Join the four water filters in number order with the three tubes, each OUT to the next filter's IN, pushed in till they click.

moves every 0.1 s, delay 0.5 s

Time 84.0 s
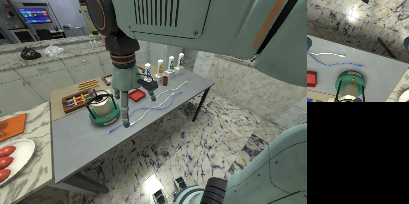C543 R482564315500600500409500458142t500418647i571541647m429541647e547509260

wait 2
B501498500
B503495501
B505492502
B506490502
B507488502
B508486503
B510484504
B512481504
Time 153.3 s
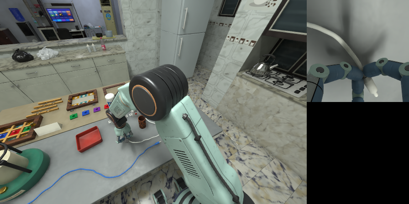C543 R453658338500600500401500516001t500500631i512510631m491505631e502536298

R494504516501510500500
R495503511
R497502506
hold
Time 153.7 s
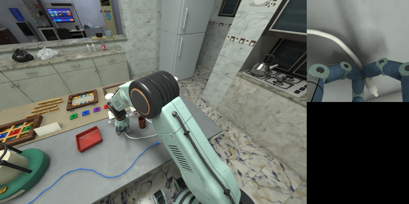C543 R450659349500600500414500551001t500500631i512510631m492505631e500542303

hold
R496498507
R493496514
R494498513
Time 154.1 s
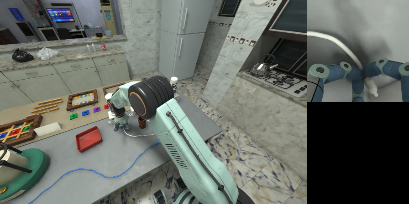C543 R447660355500600500421500562001t500500631i512510632m492505631e498547307

R496500508
R497500506
R498500505
R498500504
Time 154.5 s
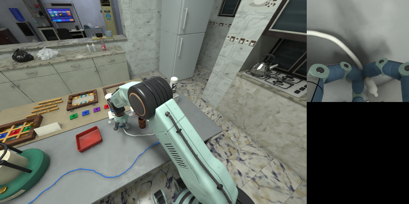C543 R446660358500600501421500561001t500500631i512510632m492505631e497549307

R498500504500501500500
R500501504500507500500
R501501504500513500500t500518483i476483477m521488478
R502501503500516500500t500520481i474482473m523487474
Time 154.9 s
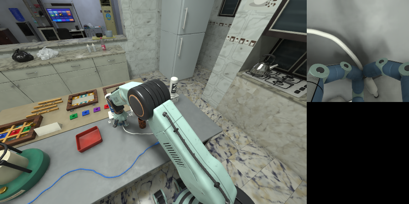C543 R444660361500600500421500561001t500500631i512510632m492505631e496552309

R502501503500517500500t500521479i473482471m524486472
R500501505500511500500m524486473
R498500508500504500500
R497500510t500521480i473482472
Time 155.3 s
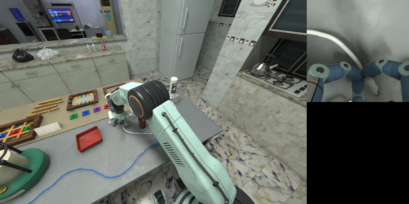C543 R444660363500600500428500569001t500500631i512509632m492505631e496553310

R497500509
R496500510
R495500512t500522479
R495499514m524487472
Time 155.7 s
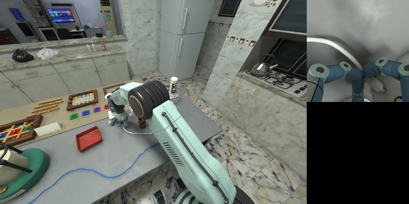C543 R444660364500600500439500579001t500500631i512510631m492505631e496554311

R495499514
R495500513
R495500513
R496500513
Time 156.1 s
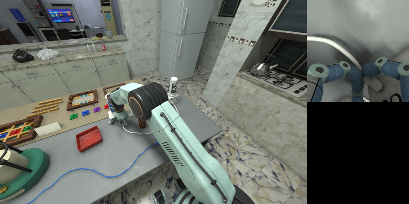C542 R443660366501600500439500579000t500499632i512508632m492504631e495556313

R497500511
R500500505
R502500499
R504500496
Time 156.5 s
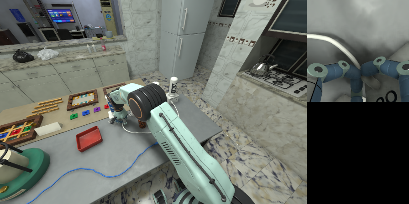C542 R442660368501600500439501579000t500497632i512506631m492502631e494558314

R504500495
Ri473483472
R502500498
Rm524485471
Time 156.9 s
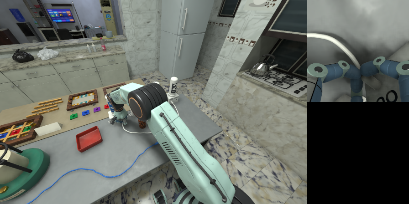C543 R443660367500600501439500579000t500498632i512506631m492503631e495557312

hold
R500500500500500500500
hold
hold
R501500499
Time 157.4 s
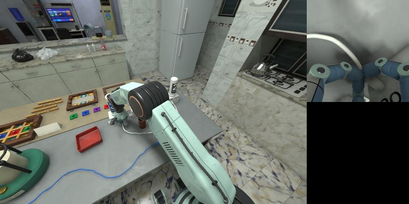C543 R444660365500600501439500579000t500500632i511509631m492505631e496554311

R500500500500500500500
hold
hold
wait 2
R502500499500498500500t500517483i476484477m521487476
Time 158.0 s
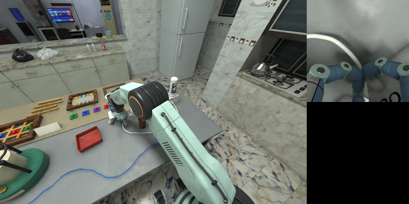C543 R444660365500600501439500579000t500500632i511509631m492505631e496555311

R503500497500495500500t500499495i490492490m507495490
R502500497499493500500t500480500i506502499m490505499
R502501497499492500500t500476502i512505501m485509501
R502500496500492500500t500473504i512507503
R500499498500492501500t500484501i509504502
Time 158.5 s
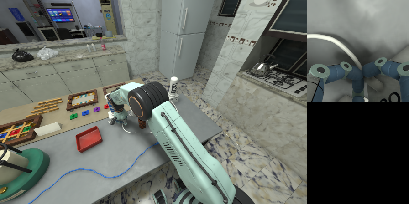C543 R444660365500600501438500579000t500500632i511509631m492505631e496555311

R500500500500493500500t500495499i503501501m496502501
R501498500500495500500t500501499
R502490495500497500500t500503500
R504483490i499500500
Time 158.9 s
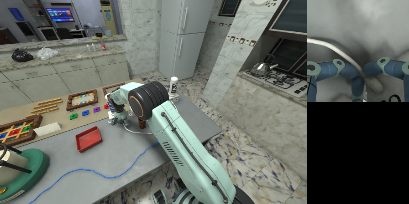C543 R444660364501600500431500572018t500485631i516510631m485508630e496555311

R507477483500504500500
R511475475500510500500
R516479463500519500500
R521486454500526500500
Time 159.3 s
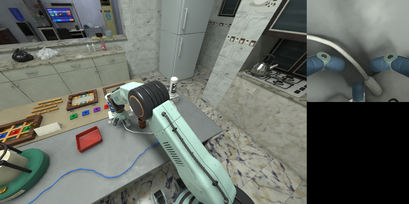C543 R445659364500600500424500564039t500472632i524514633m477514632e497552310

R529494454499530500500
R537499458499532499500
R545504469499533499500
R550507479499534500500
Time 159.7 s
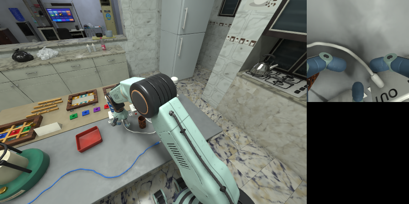C543 R448651357500600501428499569038t500473633i523514633m477514632e500544305

R554509486500534500500
R555509489500533499500
R553509490499531499500
R552509491499529500500
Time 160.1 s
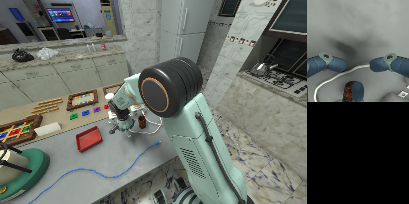C543 R460648337500600501464499593038t500473633i523514633m477514632e510529294

R543507492500523499500
R536505493500519499500
R526504495500513499500
R517503497500508499500
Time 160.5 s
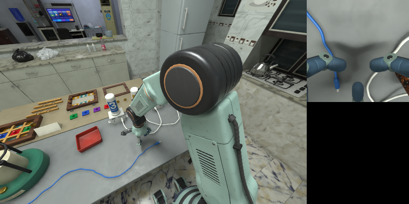C543 R486652329500600501520499598038t500473633i523514633m477514632e522521289

R509502499500504499500
hold
hold
hold
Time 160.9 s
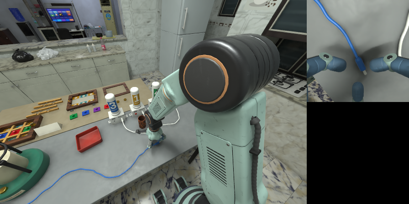C543 R502655326499600500549500587038t500473633i523514633m477514632e527519288

R496506500t500501499i498499499m501499499
R493512499t500503498i496497498m504498498
R492518499t500501500i499499500m501499500
R492521500t500502499i497498499m503498499
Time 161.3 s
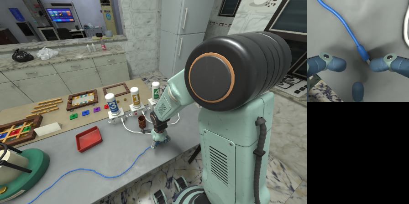C543 R507656326500600500556500583038t500473633i523514633m477514632e529519287

R494519500t500500501i500500501m500500501
R496515500t500502499i497498499m503498499
R499510500t500500501i499500500m500500501
R500507500t500504501i497498501m503498501
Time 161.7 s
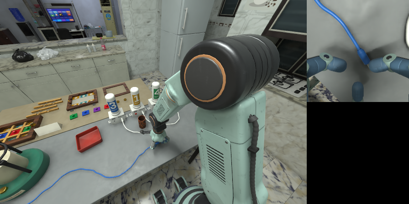C543 R506658325500600500556500583035t500474632i522513632m478513631e527520290

R500505499t500504501i497498501m503499501
R500504500t500504501i497498501m504498501
Rt500504500i496498500m504498500
R500502500t500504500i496498500m504498500
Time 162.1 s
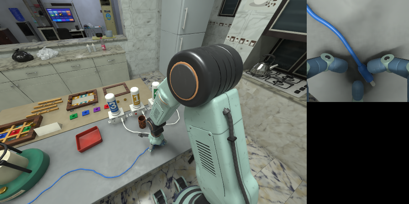C543 R503667325501600500556500583030t500476631i519511631m480511631e522526297

Rt500504500i496498500m504497500
Rt500503500i500501500m499500500
Rt500504500i501501500m499501500
Rt500504500
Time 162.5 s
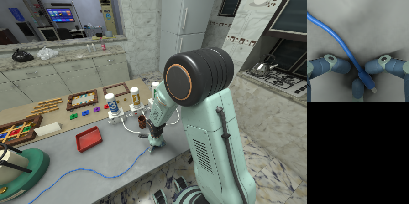C543 R503669325500600500556500583023t500480633i516509632m483510633e521527298

Rt500504501
R501502500t500504501
Rt500504501
Rt500504501
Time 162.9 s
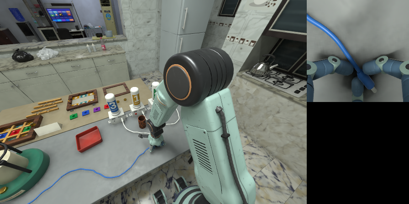C543 R503669326500600500556499583017t500484632i515508632m485508633e521527298

Rt500504501
Rt500504501
Rt500504501
Rt500505501
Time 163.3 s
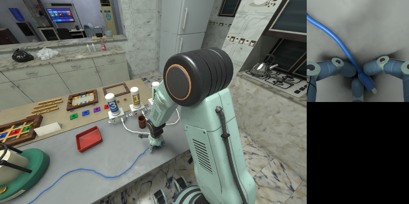C543 R503669325500600500556499583015t500489632i515509632m484509632e521527298

Rt500501500
Rt500501499i497497499m504498499
Rt500504496i493495496m507496496
R501498501t500510492i485490490m515491490
